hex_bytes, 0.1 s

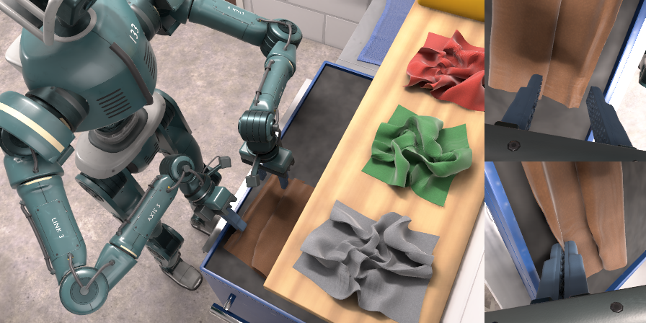R -124 1007 417, 55 77 -33, 67 -64 -38, 2. L -40 974 516, 10 99 -5, -86 11 50, 48. Base. Camera 1417, -10 86 50, 99 12 0

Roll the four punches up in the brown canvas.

800800800800800800F828447858067CA7FF7FE657800800800
